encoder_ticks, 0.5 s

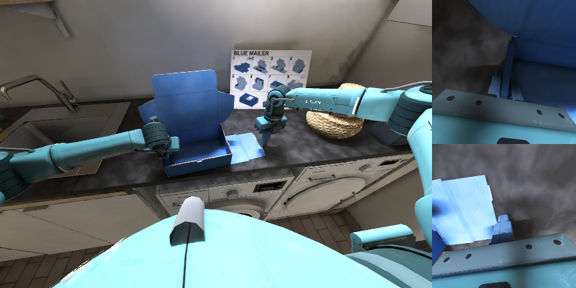R joints 90 46 -108 83 -86 74 -153, 512 -284 27, -3 0 -100, 16 -99 -1, 0. L joints 70 35 -89 105 -138 82 -104, 514 137 23, 48 11 -87, 5 -99 -9, 14. Torso joints 482. Base. Head -8 47. Camera 104 -11 480, 68 -9 -73, -14 -99 0
3074,2570,824,2988,1068,2892,302,0,2848,2444,1037,3239,482,2979,865,14,482,0,0,2048,1957,2584

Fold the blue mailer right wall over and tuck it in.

3044,2528,826,2931,1070,2877,269,0,2832,2430,1015,3216,443,2969,882,12,480,0,0,2048,1955,2582
